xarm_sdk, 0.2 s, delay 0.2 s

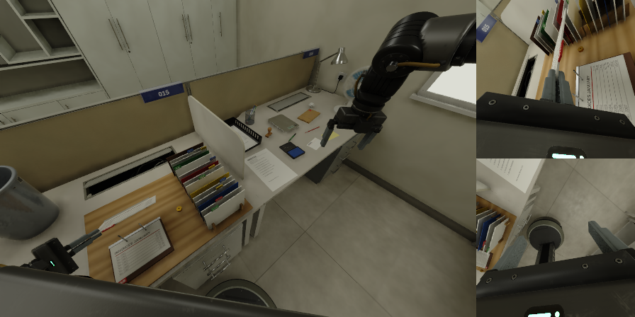R 569 -285 428, 0 0 -100, 0 -100 0, 110. L 254 510 213, 88 -33 -36, -48 -47 -74, 4. Base. Camera 130 10 777, 69 8 -72, 12 -99 0
right.set_servo_cartesian([568.9, -285.2, 428.3, 180.0, 0.1, 0.0])
right.set_gripper_position(850)
left.set_servo_cartesian([254.1, 509.8, 213.4, -115.5, -34.4, -95.4])
left.set_gripper_position(27)
base.move(0.0, 0.0, 0.0)

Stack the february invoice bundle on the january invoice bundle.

right.set_servo_cartesian([568.9, -285.4, 428.2, 180.0, 0.0, 0.0])
left.set_servo_cartesian([223.3, 497.8, 196.2, -108.8, -27.4, -99.4])
left.set_gripper_position(0)
base.move(-0.1, 0.1, 0.0)
